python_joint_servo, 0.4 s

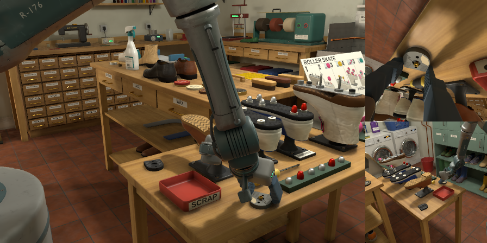R joints 40 53 108 109 28 -147, 572 -309 19, 62 7 -78, -7 100 4, 50. Torso joints 176. Camera -144 -575 447, 79 53 -31, 55 -84 -3
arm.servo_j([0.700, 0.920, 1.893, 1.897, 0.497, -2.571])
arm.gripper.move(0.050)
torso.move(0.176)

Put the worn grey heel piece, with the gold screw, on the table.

arm.servo_j([0.698, 0.921, 1.895, 1.912, 0.495, -2.578])
arm.gripper.move(0.062)
